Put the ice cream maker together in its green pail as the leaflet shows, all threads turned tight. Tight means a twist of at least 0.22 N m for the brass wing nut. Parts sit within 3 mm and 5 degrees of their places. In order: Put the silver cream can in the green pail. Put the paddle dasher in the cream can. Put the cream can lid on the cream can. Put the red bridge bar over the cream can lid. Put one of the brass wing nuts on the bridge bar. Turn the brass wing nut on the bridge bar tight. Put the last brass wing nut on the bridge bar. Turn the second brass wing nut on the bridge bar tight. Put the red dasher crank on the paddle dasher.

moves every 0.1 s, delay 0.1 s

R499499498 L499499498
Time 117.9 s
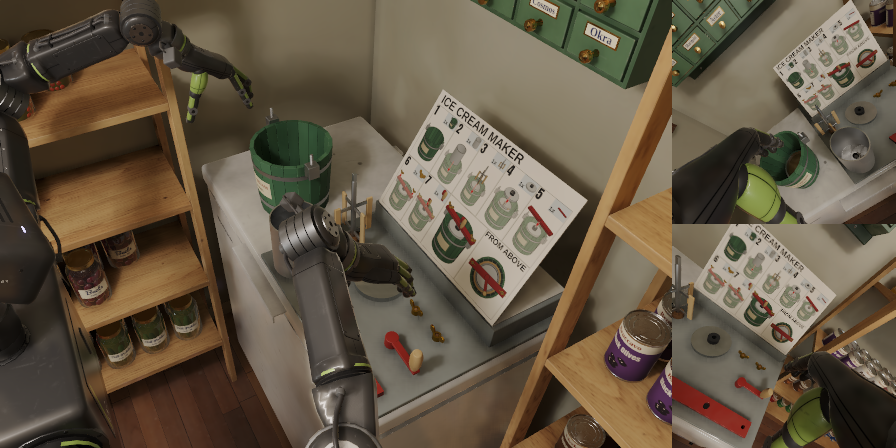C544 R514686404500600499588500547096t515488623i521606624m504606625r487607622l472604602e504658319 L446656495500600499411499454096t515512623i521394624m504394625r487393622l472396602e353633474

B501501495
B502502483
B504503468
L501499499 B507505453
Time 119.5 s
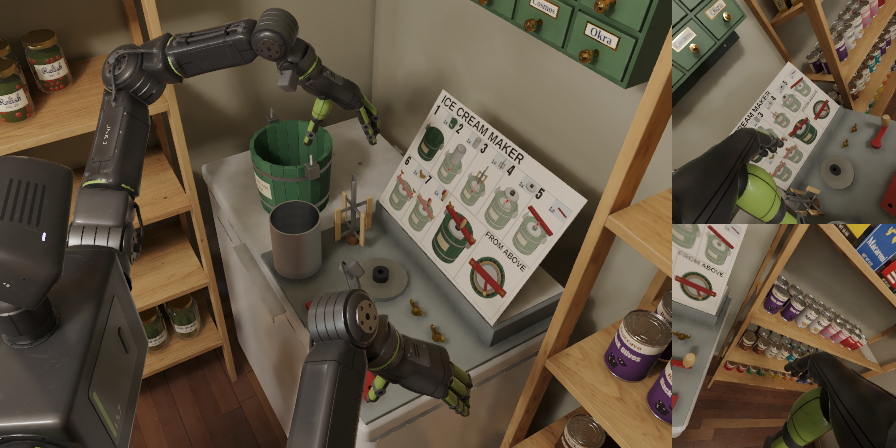C544 R529685360500600499600500507096t515488623i521606624m504606625r487607622l472604602e486657286 L504656471499600500400499494096t515512623i521394624m504394625r487393622l472396602e410633489

hold
L496511504500495500500t500492501i500507501m500508500r500508500l500506503
L490524509500490500500t500489501i500512501m500512500r500512500l500509505
L484537515500485500500t500486501i500514501m500512500r500512500
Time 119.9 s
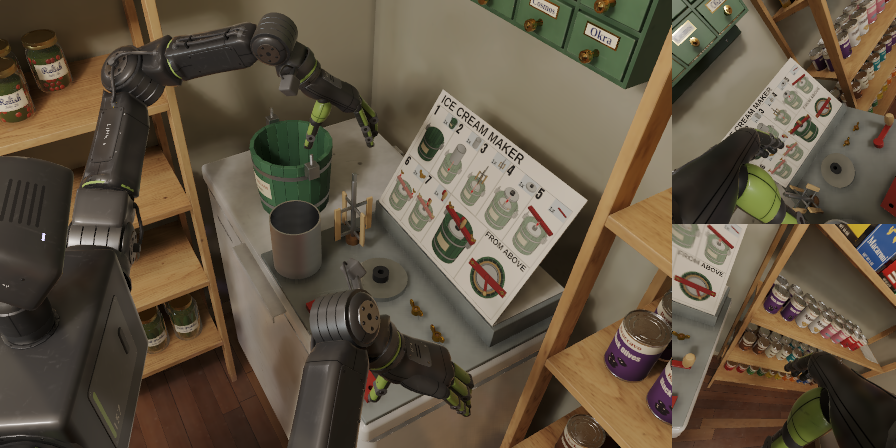C544 R530686360499600499600501507096t515488623i521606624m504606625r487607622l472604602e486657286 L503660472499600500401499488093t515507624i521400625m504399625r488398622l472399604e410634489

L481547518500482500500t500488500i500511500m500512500r500512500l501506503
L480553520501480500500t500488500i500511500m500512500r500512500l501509503
L482555520501480500500t500488500i500510500m500512500r500512500l501511502
L487555514501485500500t500488500i500511500m500512500r500512500l500513501
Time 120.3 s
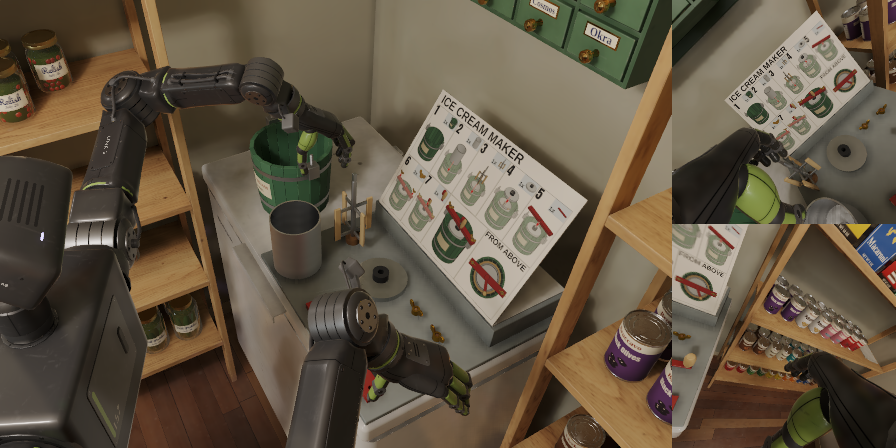C544 R529686360500600499600500507096t515488623i521606624m504606625r487607622l472604602e486657286 L494684482500600500409500459057t515489624i521417626m504417625r488416622l473413610e403657498

L492553507500491500500t500497500i500501500m500501500r500505500l499506499e506577505
L495542502t501486498i500507499m500503499r500505500l499505499e505560499
L497530500501498501500t500498500i500504500m500504500r500503500l500503500e502537497
R498498498 L498513499t500499500i500504500m500505500
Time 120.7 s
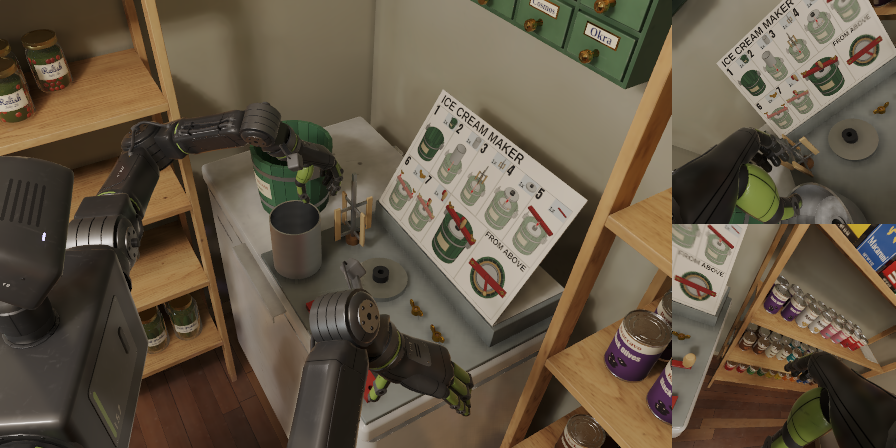C544 R530686360500600499600501507096t515488623i521606624m504606625r487607622l472604602e486658286 L492702484500600500413500451038t516478624i521425625m504423625r488424622l472422609e405683498

Lt500497500i500503500m500501500
Lt500501500i500501500m500501500
hold
Li500499500
hold
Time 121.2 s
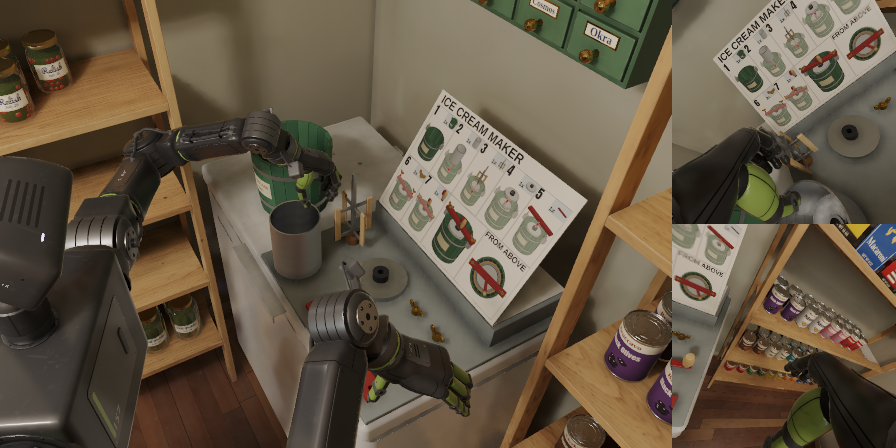C544 R529685360500600499600500507096t515488623i521606624m504606625r487607622l472604602e486658286 L492703484500600500413500451038t515480624i521427625m504426625r488425622l473423609e405684498

hold
L498498498
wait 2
L499498499
hold
L499504499t500495500i500505500m500505500r500505500l500504500
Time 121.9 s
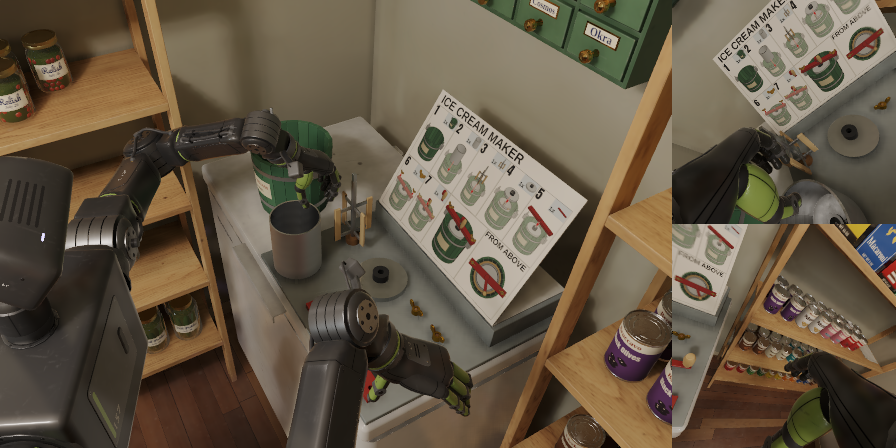C544 R529686360500600499600500507096t515488623i521606624m504606625r487607622l472604602e486658286 L492703484500600500413500451039t515480624i521426625m504426625r488425622l473423609e405684498

L499515500500501500500
L499524501i500505500m500505500r500505500l500504500
L499528500t500497500i500505500m500505500r500505500l500505500
L498527499500500500500t500497500i500505500m500505500r500505500
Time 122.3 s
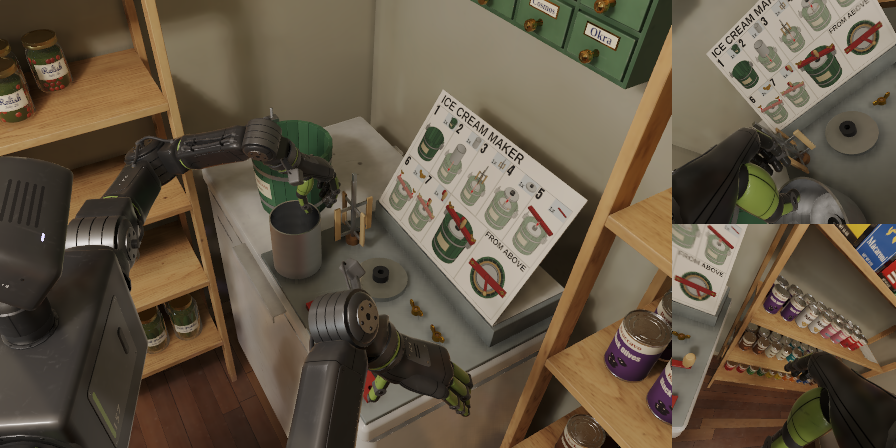C544 R529686360500600499600500507096t515488623i521606624m504606625r487607622l472604602e486658286 L492711484500600500412500452029t515476624i521432625m504431625r488431622l472428609e404693496

L498523499t500496500i500505500m500505500r500505500l500505500
L499515499t500496500i500505500m500505500r500505500l500505500
Lt500496500i500505500m500505500r500505500l500505500
L499500499t500496500i500505500m500505500r500505500l500506500
